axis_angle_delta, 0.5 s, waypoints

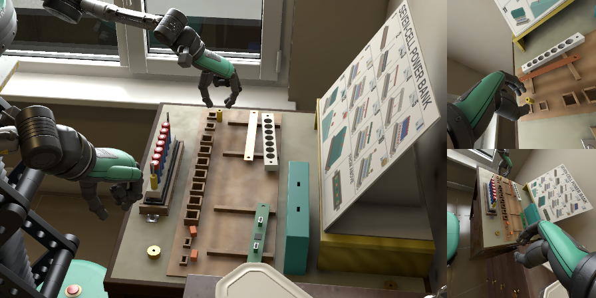R 378 -301 1023, 1 -1 -100, 61 79 0, 22, tips 15 29 124, 24 66 126, 6 65 126, -10 40 66, -21 39 60. L 482 250 859, 0 0 -100, -96 -26 0, 27, tips 15 -25 124, 24 -68 125, 6 -68 125, -10 -40 66, -22 -39 60. Base. Camera 626 -1024 1714, -8 79 -61, 99 11 0

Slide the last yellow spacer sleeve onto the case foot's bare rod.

right position: 0.0 0.0 0.0; gripper: 2.2; thumb: 0.0 0.0 0.0; index: 0.0 0.0 0.0; middle: 0.0 0.0 0.0; ring: 0.0 0.0 0.0; little: 0.0 0.0 0.0
left position: 0.0 -0.2 -2.3; rotation: -0.72 -0.04 0.70 0.7; gripper: 1.2; thumb: 0.0 -0.6 0.0; index: 0.0 0.9 0.0; middle: 0.0 1.0 0.0; ring: 0.0 0.0 0.0; little: 0.0 0.0 0.0
